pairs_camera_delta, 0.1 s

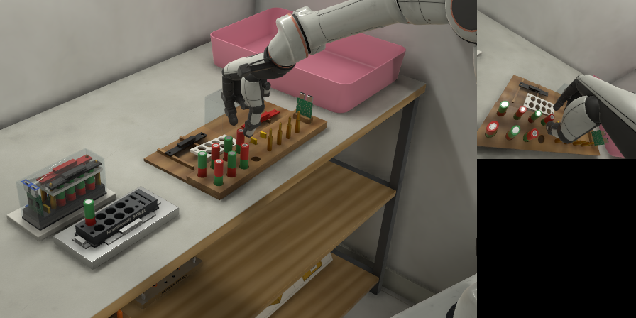R 6 -78 1483, -6 82 56, -56 -50 66, 18, tips 21 39 176, 22 94 179, 9 61 105, -14 57 94, -30 55 85. Camera 1604, 4 -84 -54

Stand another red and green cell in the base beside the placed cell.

position x=-1 y=+8 z=+4 grip=-6 thumb thumb_x=+0 thumb_y=+3 thumb_z=+0 index index_x=+1 index_y=-5 index_z=-1 middle middle_x=+0 middle_y=+0 middle_z=+0 ring ring_x=+0 ring_y=+0 ring_z=-1 little little_x=+1 little_y=+0 little_z=-1
